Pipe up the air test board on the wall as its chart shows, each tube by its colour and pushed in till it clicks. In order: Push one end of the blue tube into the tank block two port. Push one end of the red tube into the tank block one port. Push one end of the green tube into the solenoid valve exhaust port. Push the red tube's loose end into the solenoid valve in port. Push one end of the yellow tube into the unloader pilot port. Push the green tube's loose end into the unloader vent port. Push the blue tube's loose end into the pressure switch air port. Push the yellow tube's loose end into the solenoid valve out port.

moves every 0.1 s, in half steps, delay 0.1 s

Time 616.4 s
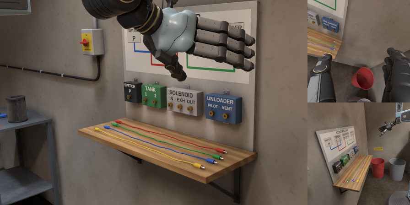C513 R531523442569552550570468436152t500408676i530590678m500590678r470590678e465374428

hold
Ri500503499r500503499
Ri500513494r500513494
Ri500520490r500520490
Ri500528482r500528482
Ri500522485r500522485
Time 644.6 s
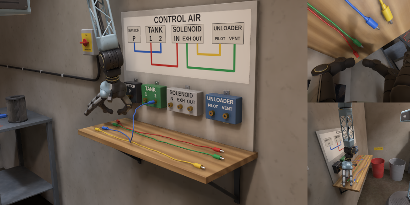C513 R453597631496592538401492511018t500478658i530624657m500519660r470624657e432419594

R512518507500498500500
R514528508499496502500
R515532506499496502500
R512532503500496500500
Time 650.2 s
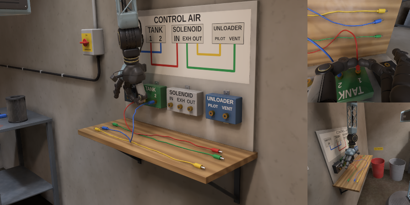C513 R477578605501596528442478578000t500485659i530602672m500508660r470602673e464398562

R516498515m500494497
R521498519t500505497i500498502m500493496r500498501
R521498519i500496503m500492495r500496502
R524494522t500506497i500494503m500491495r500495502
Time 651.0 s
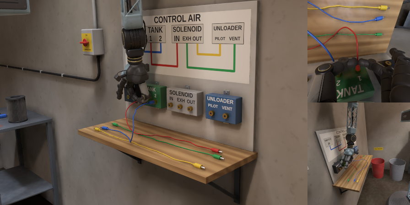C513 R480579607499596527439478576000t500485658i530596675m500508661r470601673e472401555

hold
R509496510501504498500
R498498499500500500500r500495502
R496498499t500502498i500508496m500497496r500503498
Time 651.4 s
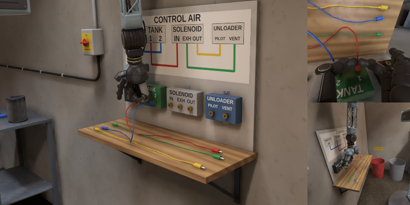C513 R480579607500596528438478576000t500485658i530595676m500508661r470599675e470401557

R497496497t500493500i500519489m500509498r500514492
R497486492t500487500i500522486m500518499r500519489
R495476485501504498500t500485501i500519487m500519500
R501470464502506494500t500490500i500513490m500513501r500515489
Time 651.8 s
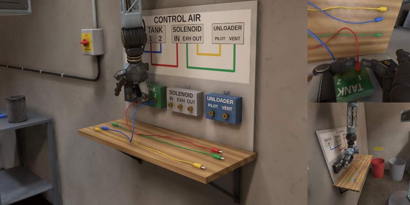C513 R479578607499596528439478576010t500481658i530610668m500514659r470609669e470399556

R510466442504510491500i500508494m500505501r500511491
R526468418505514487500i500505496
R540478398504520484500i500503498
R553488388502522484500
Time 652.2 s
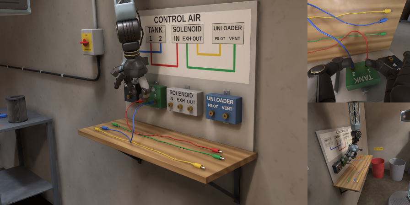C513 R483570592509595531444479580032t500471658i530623658m500527660r470624658e457391566

R557496387502524484500
R558504390501524487500
R558512390498524488500
R561518393497526490500
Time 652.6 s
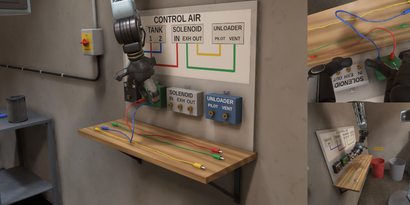C513 R495569569523593529457483589033t500471658i530625657m500527660r470625657e454393569

R562524396497528492500
R564530398496528494500
R565538401495528496500
R567544406495528496500
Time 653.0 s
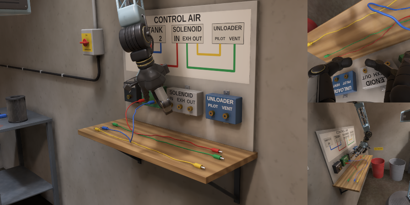C513 R507574549532592523473486595032t500471658i530625657m500527660r470625657e463401565

R568548409494528498500
R570552414496530499500
R571556418496530499500
R565554427496528499500
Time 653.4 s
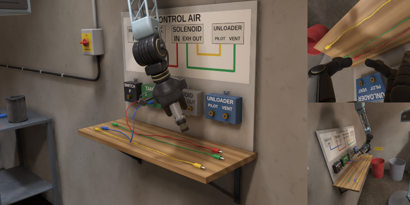C513 R524586527537592511496489599032t500471658i530625657m500527660r470625657e474412557

R558548439498526499500
R547538452498520499500
R536528463498514499500
R521514480500508500500
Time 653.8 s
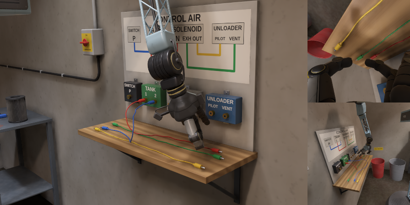C513 R535596515538592503513491599032t500471658i530625657m500527660r470625657e483423548

R506504496500504500500
hold
hold
R510506508
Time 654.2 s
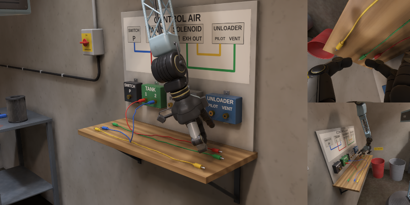C513 R537597513538592502516491598032t500471658i530625657m500527660r470625657e485424546

R521514517
R527520524
R528524526
R525530525
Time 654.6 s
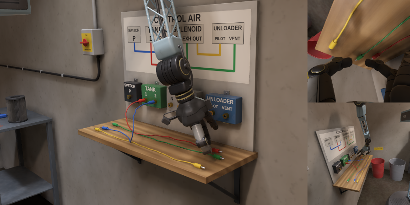C513 R541600517538592502516491598032t500471658i530625657m500527660r470625657e486427546

R519534518
R513532511
R506526507t500502500m500498500
R499520502t500505500m500495500
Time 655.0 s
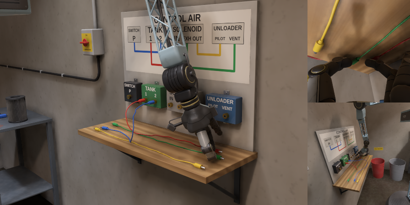C513 R545607520538592502516491598032t500471658i530625657m500527660r470625657e486433545

R500512500t500505500m500495500
Rm500495499
R500506500500500500500m500495500
Rt500502501m500495500
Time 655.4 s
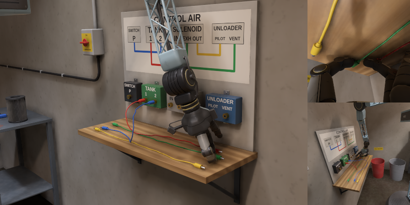C513 R545609520538592502516492598023t500475657i530625657m500521660r470625657e487436546

Rt500502501m500495500
Rt500503501m500495500
Rt500503501m500495500
Rt500504501m500495500
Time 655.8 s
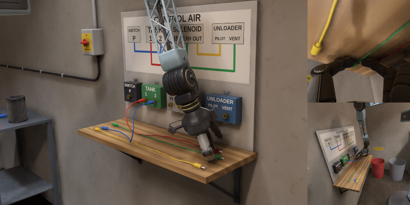C513 R545609520538592501516492598016t500477657i530625657m500516660r470625657e486436546

Rt500504501m500495500
Rt500504501m500495500
R499504502t500504501m500495500
Rt500501500m500498499
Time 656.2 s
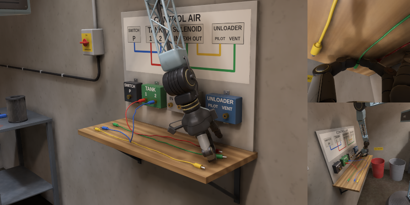C513 R545609520538592502516492598006t500481658i530625657m500511661r470625657e486436546

Rt500503499i500498501m500494497r500497503
R494498498t500505497i500494505m500491494r500493506
R490490494t500506497i500493506m500490494
R482476485t500505498i500492506m500491496r500492506
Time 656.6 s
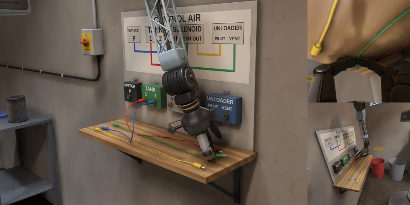C513 R545608520538592502516492598004t500482658i530622659m500509660r470623659e486436546

R478466480t500504498i500492506m500494497r500492506
R484476485t500503498i500492506m500496498r500492506
R493492495i500492505r500492505
R500500500i500492505r500492505
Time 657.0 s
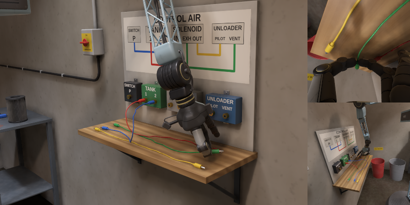C513 R541603517539592502516491598003t500482658i530613666m500508660r470613666e486431546

Ri500495503
R498496499i500495503r500494503
R490478494496492500500
R477458487492484499500
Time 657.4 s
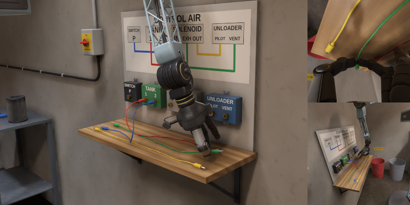C513 R541603517538592502515492599003t500482658i530605671m500509660r470604672e486431546

R465432484486476499500i500498501m500495497
R456414487484470498500t500504498i500497501m500494497r500498501
R457400496484466498500t500505497i500496502m500493496r500496502
R457398505486466499500i500495502m500492496r500495503
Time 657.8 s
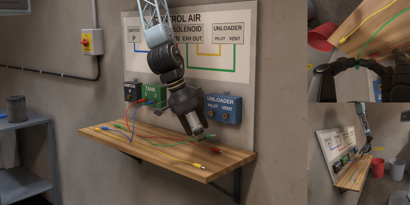C513 R533587514540592501496501600003t500482658i530601673m500508660r470601673e479421554

R459400523489468500500t500506497i500495502m500491495r500495503
R457406539492470499500i500496502
R450416556494472498500r500497501
R444428566498472499500i500498501
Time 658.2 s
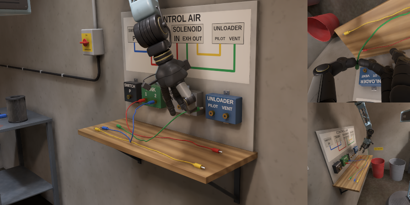C513 R525567519540592503473508596003t500482658i530596675m500508660r470596676e467403562

R434448575501474503500t500507496
R430468580503478503500
R426488585506480502500
R423504586507480503500t500506497m500492496
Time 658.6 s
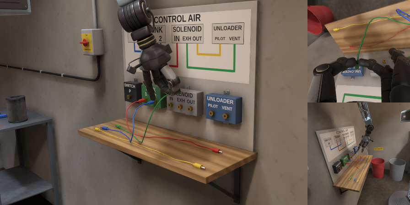C513 R511557536538592512456507590003t500482658i530594676m500508660r470594676e453391569

R428528579510478506500t500504498m500495497
R446550571513476511500t500503498i500501500m500496498r500501500
R485568561513476516500t500504498i500503499m500495497r500502499
R524576554514476520500i500502499m500494496
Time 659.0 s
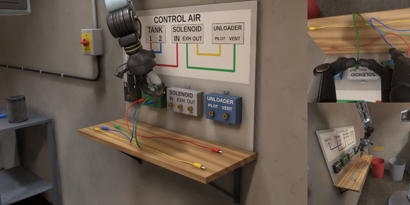C513 R497564552530592524442498582003t500482658i530595676m500508660r470595676e447393576

R547568544512480524500t500505497i500499500m500493496r500500501e600542432
R554550536509484521500t500506497m500492496r500499501e588532429
R545530528507490516500t500506496m500491495e563520443
R531518521505494510500t500507496e541514462
